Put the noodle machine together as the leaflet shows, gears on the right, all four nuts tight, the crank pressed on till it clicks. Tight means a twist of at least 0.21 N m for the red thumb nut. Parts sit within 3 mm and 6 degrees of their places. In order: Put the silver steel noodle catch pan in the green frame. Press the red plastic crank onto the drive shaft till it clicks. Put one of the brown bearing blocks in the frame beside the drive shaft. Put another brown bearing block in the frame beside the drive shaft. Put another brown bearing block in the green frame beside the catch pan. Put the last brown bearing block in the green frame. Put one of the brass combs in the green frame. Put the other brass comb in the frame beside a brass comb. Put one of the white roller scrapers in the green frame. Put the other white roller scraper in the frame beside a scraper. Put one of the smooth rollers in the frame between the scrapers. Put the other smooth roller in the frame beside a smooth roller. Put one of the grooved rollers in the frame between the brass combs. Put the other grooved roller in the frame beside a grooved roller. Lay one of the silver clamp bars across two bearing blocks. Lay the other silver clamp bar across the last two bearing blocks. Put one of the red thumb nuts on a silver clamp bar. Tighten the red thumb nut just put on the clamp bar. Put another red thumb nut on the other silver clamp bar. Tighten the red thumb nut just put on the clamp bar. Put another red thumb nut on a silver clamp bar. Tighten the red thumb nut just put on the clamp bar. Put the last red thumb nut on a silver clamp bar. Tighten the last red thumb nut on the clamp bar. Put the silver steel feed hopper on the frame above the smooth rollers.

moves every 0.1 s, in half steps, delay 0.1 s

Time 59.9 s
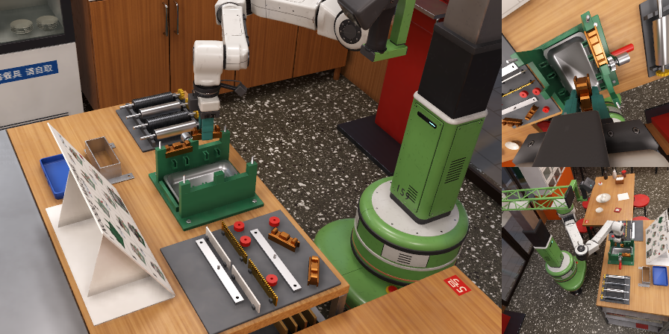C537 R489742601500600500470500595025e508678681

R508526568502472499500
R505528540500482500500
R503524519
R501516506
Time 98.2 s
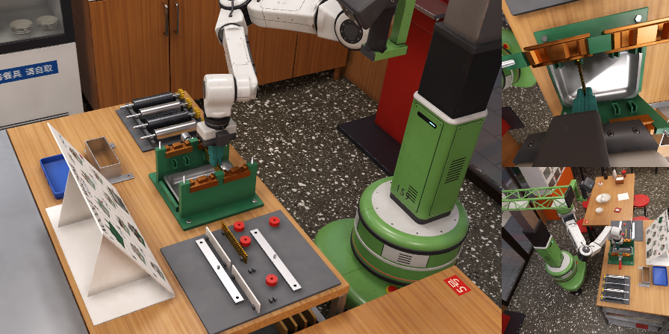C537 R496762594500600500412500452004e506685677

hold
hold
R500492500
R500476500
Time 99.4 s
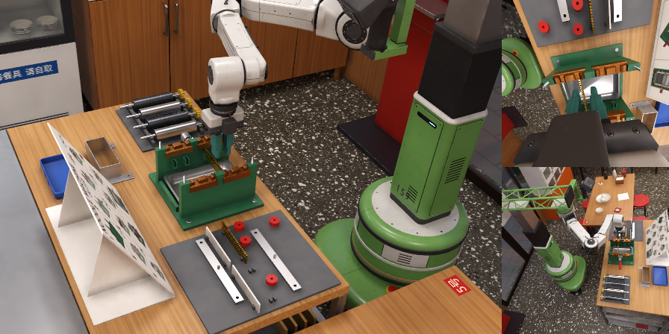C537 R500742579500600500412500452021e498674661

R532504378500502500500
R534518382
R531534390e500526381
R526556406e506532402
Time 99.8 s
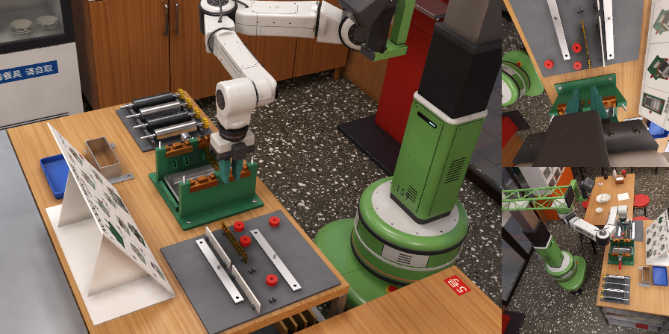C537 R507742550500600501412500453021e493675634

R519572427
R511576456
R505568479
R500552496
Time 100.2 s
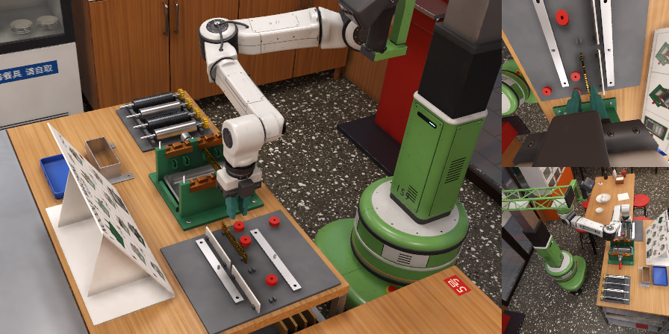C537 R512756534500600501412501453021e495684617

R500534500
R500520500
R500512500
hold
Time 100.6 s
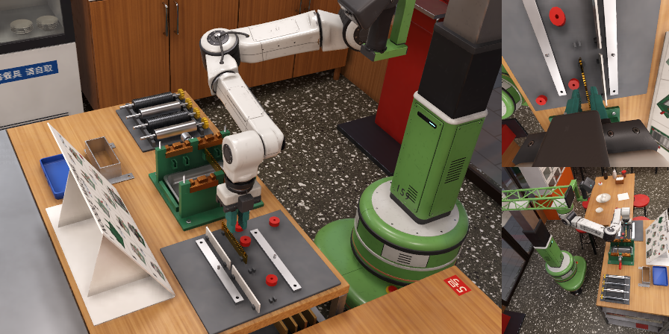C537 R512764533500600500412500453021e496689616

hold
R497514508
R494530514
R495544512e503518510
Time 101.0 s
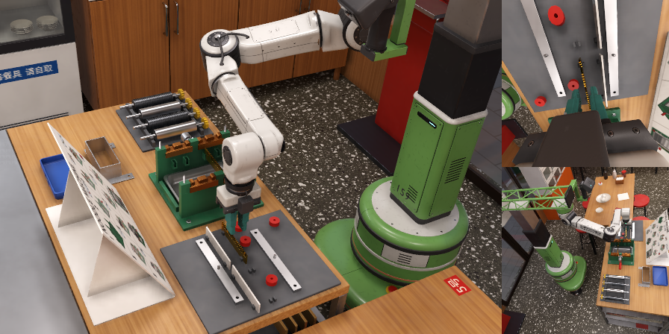C537 R512766534500600500412500453021e496690617

R498548505
R499542503
R501530502
R500516500
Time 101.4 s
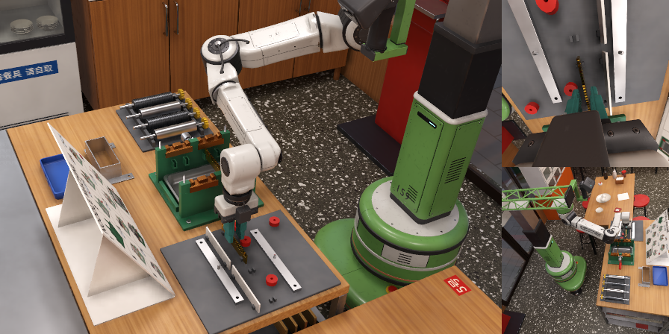C537 R511775535500600500412500453021e497695617

hold
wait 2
R500498500500500500480
hold
hold
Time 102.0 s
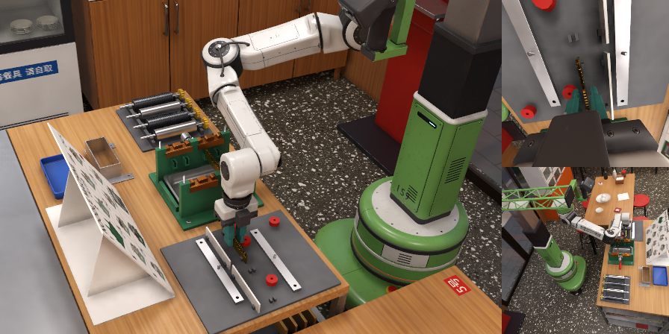C537 R511777535500600500412500453021e498696617

hold
hold
hold
hold
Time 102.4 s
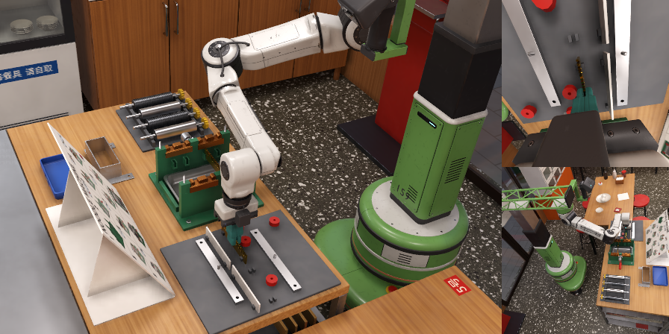C537 R511777535500600500412500453004e498696617

hold
R501490502
R500472500
R498442501
R499412503e486446512
R500390513e484432517
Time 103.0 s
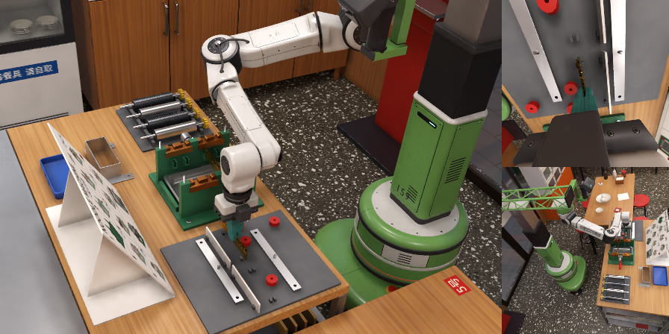C537 R511771535500600500412500453004e497693618

R498380528e484428535
R493386553e487432554
R490400577e491438579
R488422600
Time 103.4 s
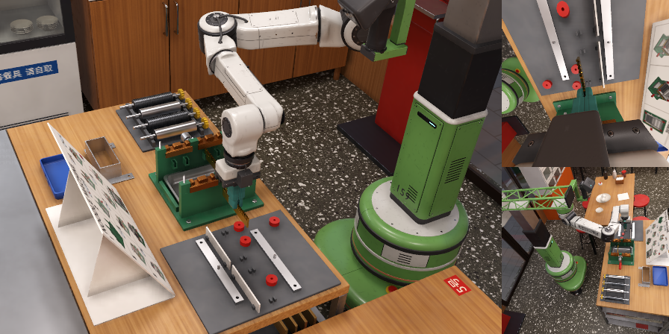C537 R510748541499600500412499453004e494679625

R486450617
R486474626e516478631
R484492632e528484634
R486506631e538496636
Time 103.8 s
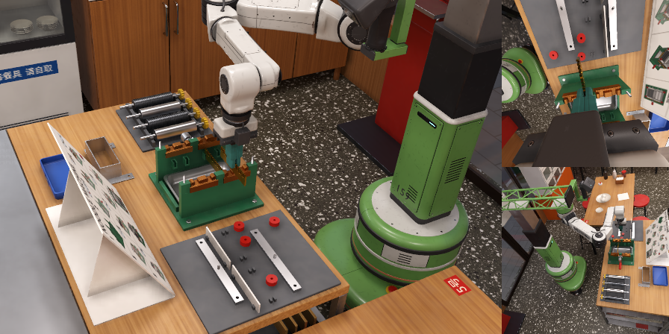C537 R507736564500600500412499453004e495671650

R486518626
R487530610500498500500
R487542585e545520583
R490546555e530520550
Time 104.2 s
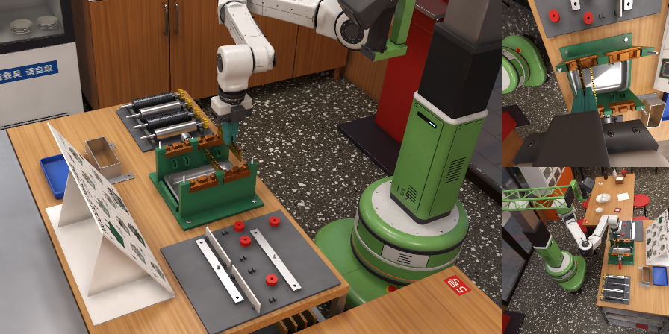C537 R505740590500600500412500452004e504672676

R497540529
R501530511
R504518503
R503510501
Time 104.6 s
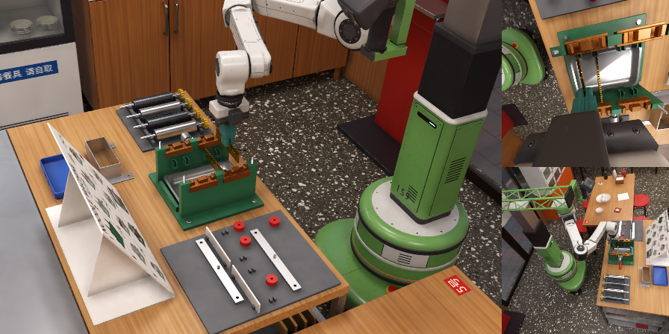C537 R504748598500600500412500452004e509677683

hold
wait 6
R501500502
R501502502502500499500
R503506501
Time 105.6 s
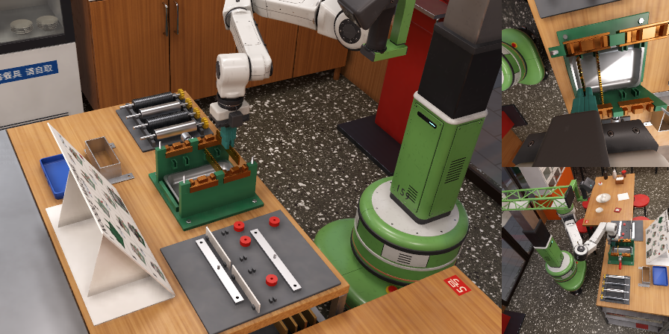C537 R504750598500600500412500452004e509678683

R502508499
R500510500
R500510500
R500510500
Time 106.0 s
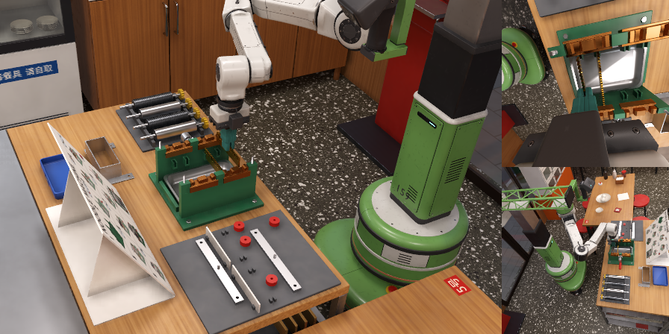C537 R504751598500600500412500452004e509679683

R500510500
R500510500
R500508500
R500508500
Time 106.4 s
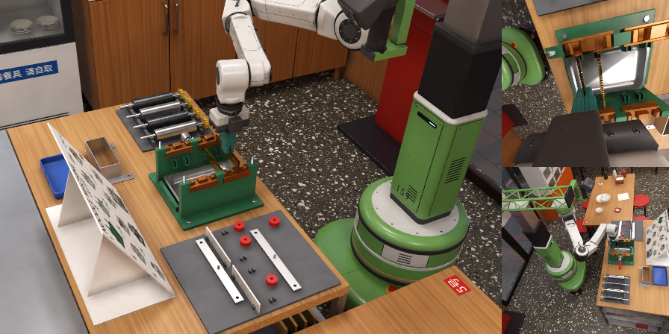C537 R504754598500600500412500452004e509681683

R500510500
R500510500
R500510500
R501510502
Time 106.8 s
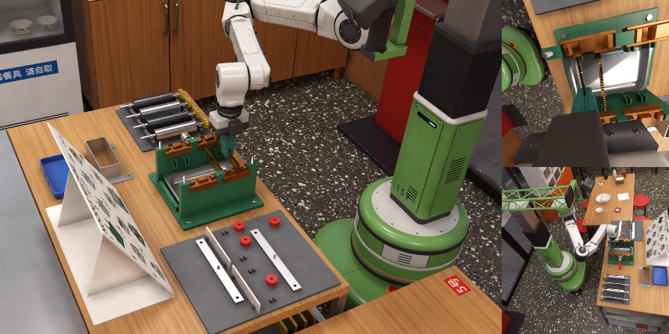C537 R504756598500600500412500452004e509682682

R501510502
R500508500
R500508500
R500510500
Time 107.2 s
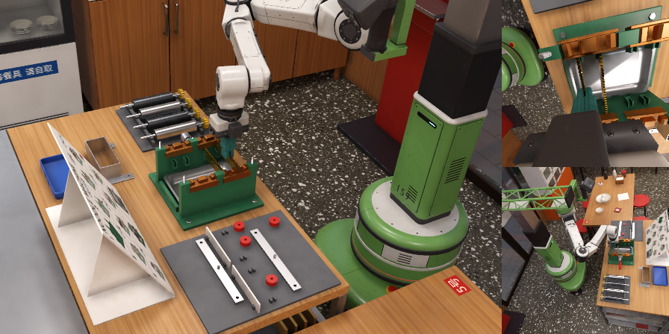C537 R504758598500600500412500452004e509684682

R500510500
R500510500
R500510500
R500510500
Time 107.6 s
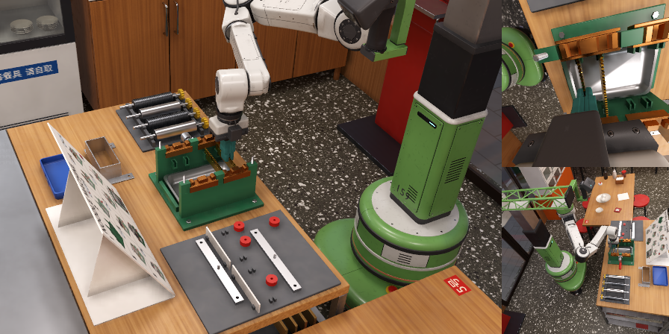C537 R504761598500600500412500452004e509685682

R501508502
hold
hold
R500502500500502500517
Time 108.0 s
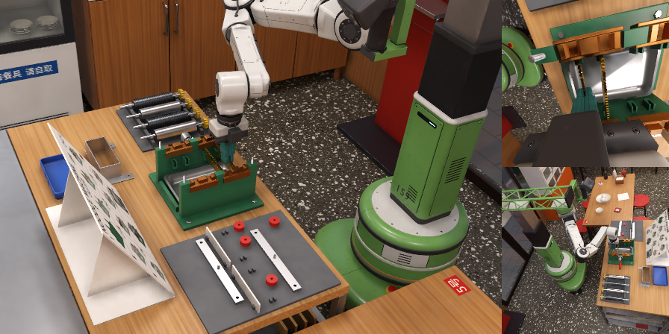C537 R504762598500600500412500452004e510686682

hold
hold
hold
hold
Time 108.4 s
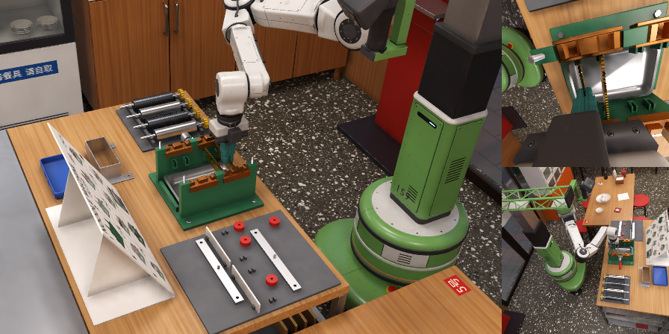C537 R504762598500600500412500452004e510687682

hold
R502496499
R500480500
R498458496
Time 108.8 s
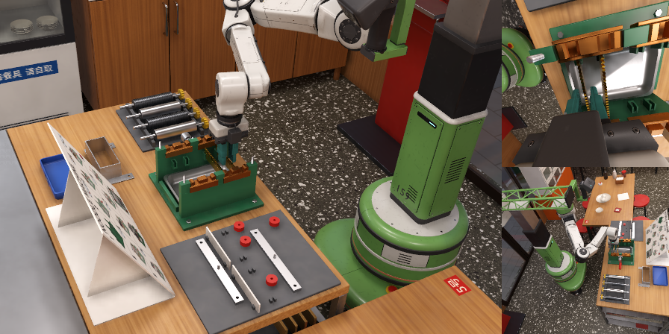C537 R504763598500600500412500453021e510687682

R498432483e485450488
R501416463
R512426427
R520448395
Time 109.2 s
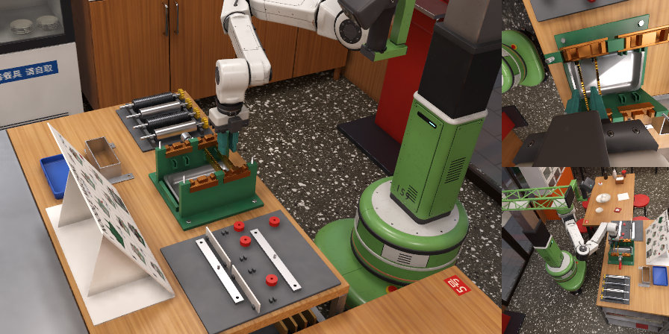C537 R504752596500600500412500453021e507678680

R522468376
R520480373e457494363
R520488368e466496364
R520492368e479502362
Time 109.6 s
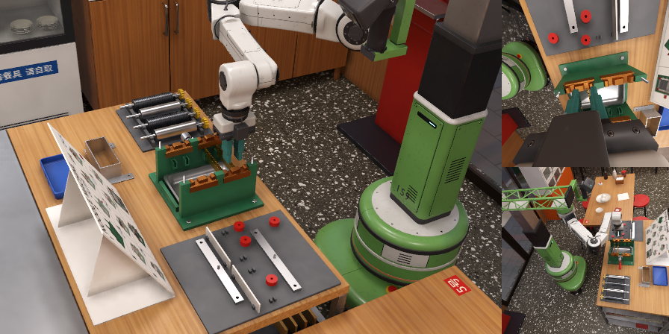C537 R508742570500600500412500453021e496675655

R518498369500500500500e490506366
R518500369e500502365
R521506370e510510371
R519510371e520510373
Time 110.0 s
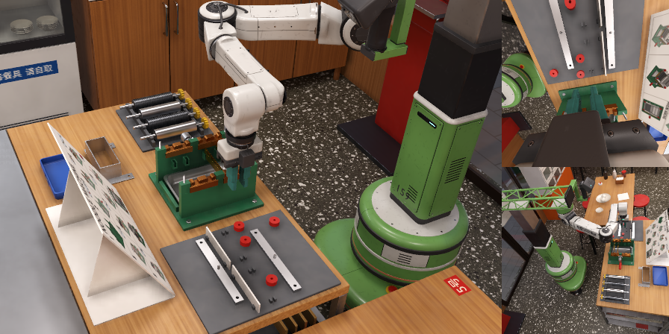C537 R512741543500600501412501453021e493676626

R518520372e530514374
R516528373e539518379
R516544382e545526391
R514560396e550534400
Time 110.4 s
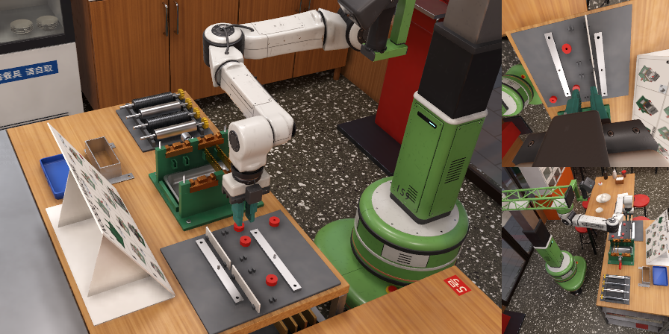C537 R515744519501600501412501453021e499679599

R509570426e543540431
R505572457e531540459
R498560483
R498544496
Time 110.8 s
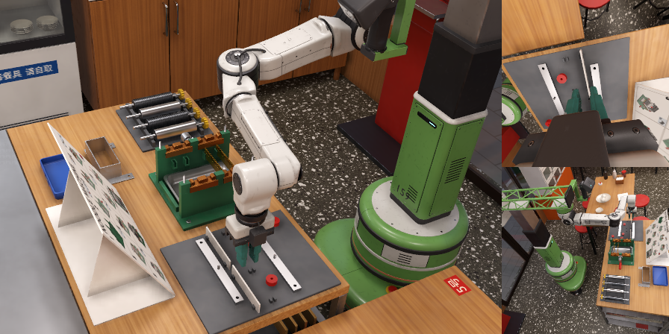C537 R518758499501600501412501453021e508686583

R498526501
R498516501
hold
hold
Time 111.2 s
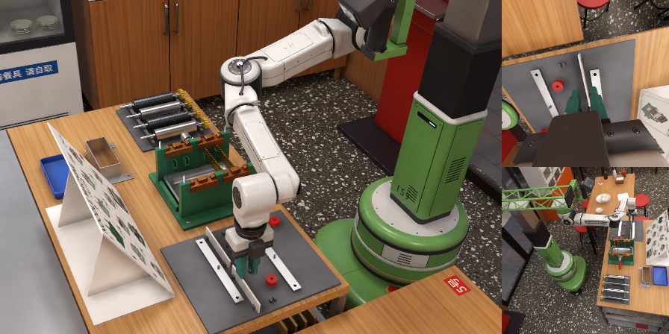C537 R518765498500600501412500453021e510690582

hold
R500516500
R501532502
R501544502
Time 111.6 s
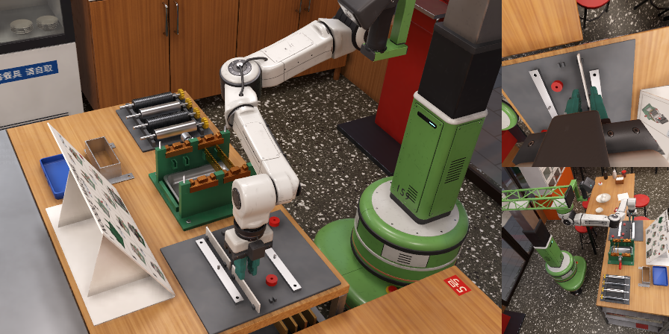C537 R518766498500600500412500453021e510691582

R500544500
R502538499e508516498
R502526499e505508497
R501514502
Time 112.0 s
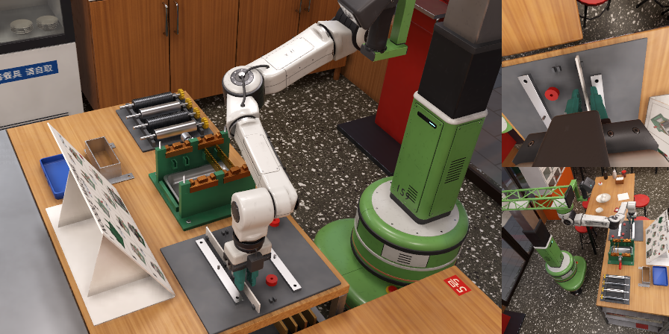C537 R518775498500600501412500453021e512696581

hold
hold
hold
R500498500498500501480
hold
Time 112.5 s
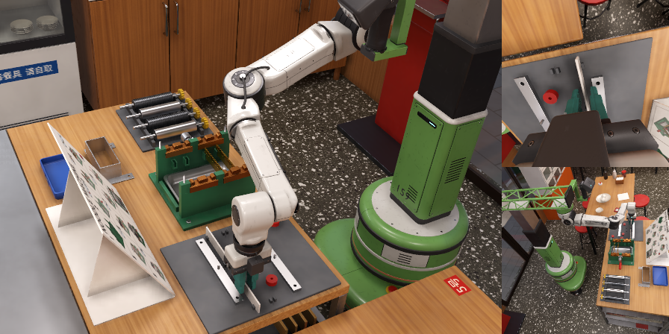C537 R518777498500600500412500453021e512696581

R500500500500500500500
R500500500
hold
hold
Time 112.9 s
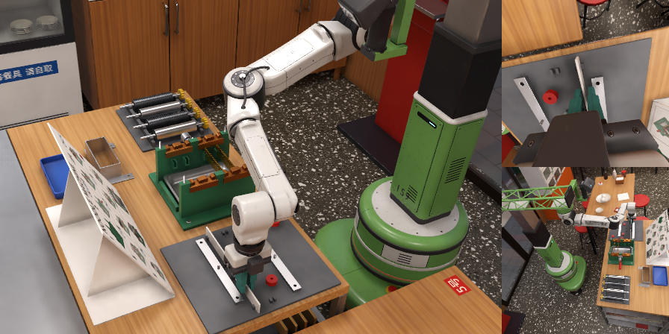C537 R518777498500600500412500452008e512696581

hold
hold
R500488500
R498470501
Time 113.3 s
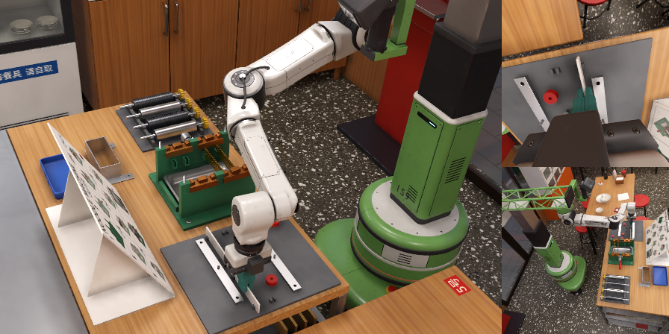C537 R518777498500600500412500452003e512696581

R498442501
R497414504e480452510
R493392517e471436522
R482384536e464434539
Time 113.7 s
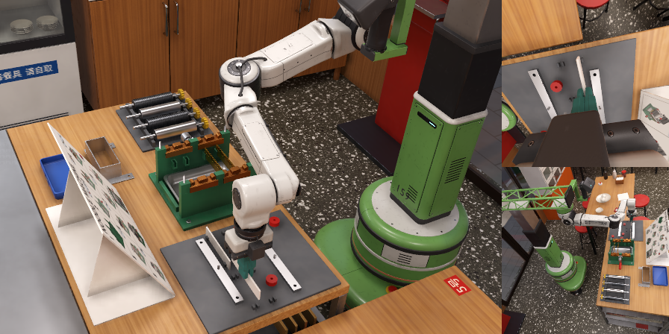C537 R518763499500600500412499452003e509691583

R471392558e459442559
R460408579e455452584
R451430597e455460602
R444450610e460468610
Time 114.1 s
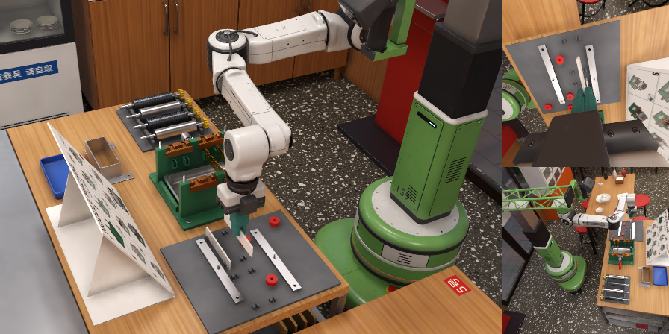C537 R511742512499600499412499453003e501678595

R442470615e468480613
R441482618e476490620
R439490619e484494623
R439500619e492494621
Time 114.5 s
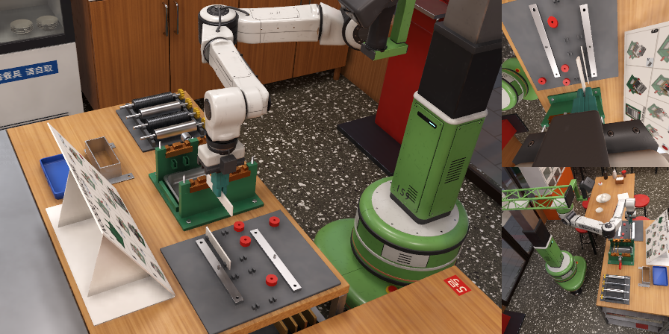C537 R499736536500600500412499452003e494674619

R439504619500500500500
R439506617
R440512616e515502609
R443522612e520506596
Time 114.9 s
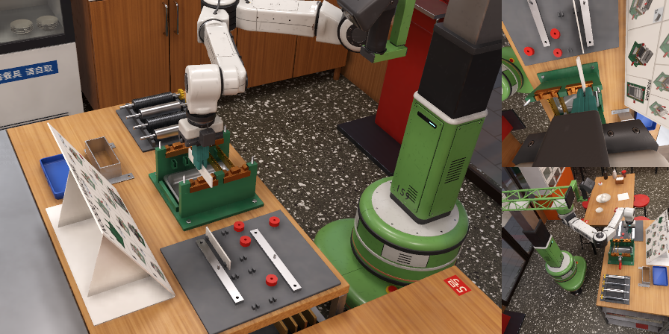C537 R486737561500600499412499452003e494674644

R450530600e521512581
R460538579e520516566
R473540552e515518542
R485536528
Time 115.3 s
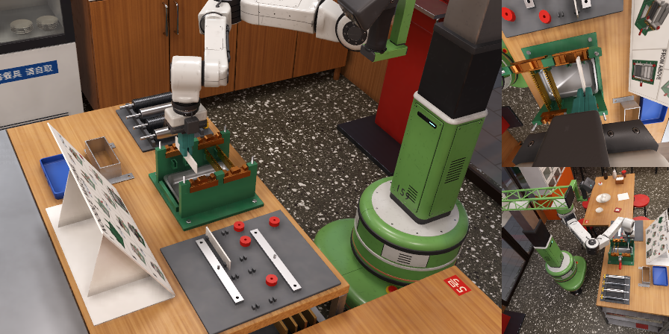C537 R477743579500600499412500452003e498676662

R495528512
R497518504
R500510500
hold
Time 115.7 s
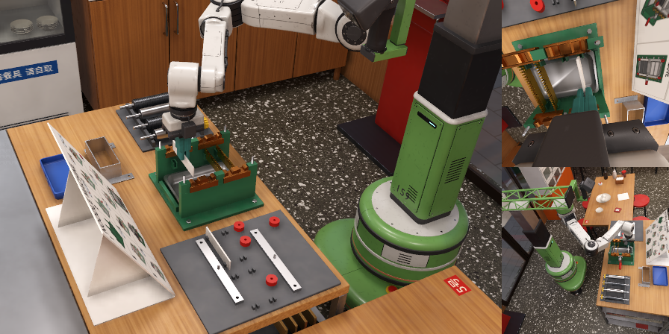C537 R475750583500600499412500452003e500679665

hold
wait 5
R500500500
R500504500502500499500
R499508498
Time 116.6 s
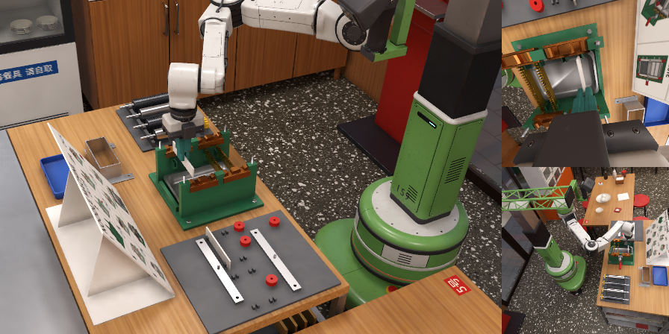C537 R475750583500600499412500452003e500680665

R499510498
R500510500
R501510502
R501510502
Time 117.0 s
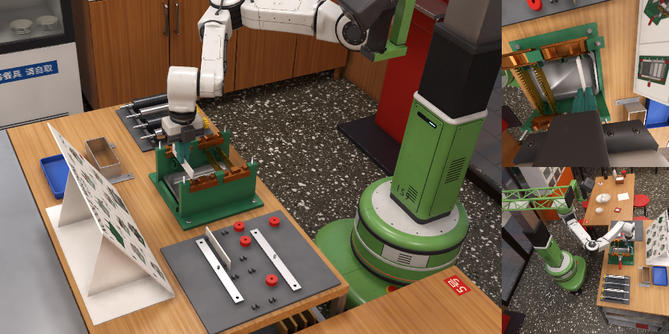C537 R475752582500600500412500452003e499681664

R502510499
R502512499
R500512500
R500510500
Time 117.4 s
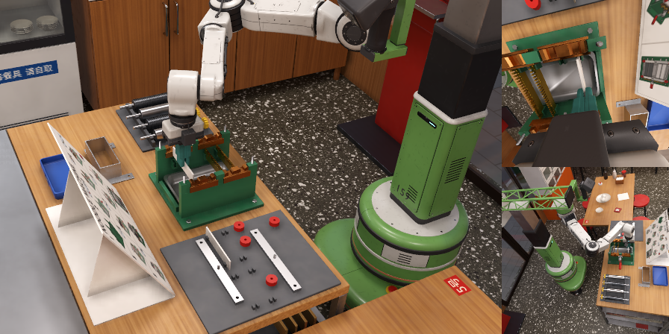C537 R475755582500600500412500452003e499682664

R500510500
R500510500
R500510500
R500510500
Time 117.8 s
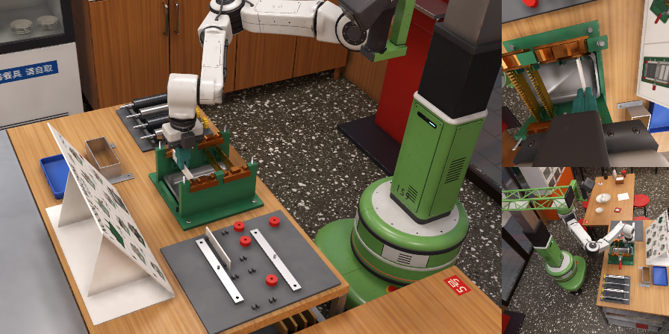C537 R475757582500600500412500452003e500684664

R500512500
R501512502
R501512502
R500510500
